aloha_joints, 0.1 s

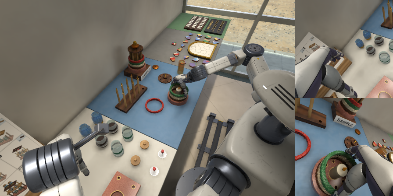R joints 102 53 -102 125 57 -80 89, 520 -197 86, 2 3 -100, 97 -22 1, 96, tips 14 -21 118, 22 113 121, 4 111 123, -13 107 121, -29 102 103. L joints 7 95 37 105 96 -96 18, 411 471 329, 0 0 -100, -100 0 0, 96, tips 15 12 123, 21 -106 124, 4 -106 125, -13 -107 122, -28 -104 102. Torso joints 569. Base. Camera 122 426 792, 51 -44 -74, -68 -73 -3
[0.129, 1.651, 0.644, 1.829, 1.671, -1.674, 0.307, 1.00, 0.015, 0.012, 0.123, 0.021, -0.106, 0.124, 0.004, -0.106, 0.125, -0.013, -0.107, 0.122, -0.028, -0.104, 0.102, 1.782, 0.932, -1.783, 2.174, 0.994, -1.388, 1.559, 1.00, 0.014, -0.021, 0.118, 0.022, 0.113, 0.121, 0.004, 0.111, 0.123, -0.013, 0.107, 0.121, -0.029, 0.102, 0.103, 0.569, 0.000, 0.000, 0.000]

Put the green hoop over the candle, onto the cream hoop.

[0.130, 1.650, 0.644, 1.829, 1.670, -1.675, 0.307, 1.00, 0.015, 0.012, 0.123, 0.021, -0.106, 0.124, 0.004, -0.106, 0.125, -0.013, -0.107, 0.122, -0.028, -0.104, 0.102, 1.774, 0.931, -1.786, 2.175, 0.983, -1.384, 1.566, 1.00, 0.013, -0.013, 0.120, 0.021, 0.099, 0.126, 0.005, 0.107, 0.123, -0.013, 0.103, 0.122, -0.028, 0.103, 0.104, 0.569, 0.000, 0.000, 0.000]
